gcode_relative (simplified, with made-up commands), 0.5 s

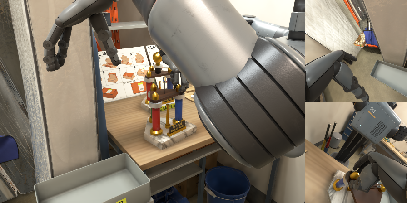R 474 -25 196, 0 0 -100, -98 18 1, 31, tips 16 23 123, 26 70 125, 6 70 124, -13 40 67. L 291 441 408, 0 -1 -100, -64 -77 1, 96, tips 17 13 122, 29 -106 123, 6 -107 125, -18 -107 121. Base. Camera -162 645 509, 71 -59 -38, -65 -76 -3

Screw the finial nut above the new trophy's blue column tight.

T1 G91 G1 X0.0 Y0.0 Z0.0 A0.0 B0.0 C0.0 S17.3
T1 M100 (thumb) 0.0 7.5 0.3
T1 M100 (index) -0.1 -8.5 0.1
T1 M100 (middle) 0.0 -6.9 0.1
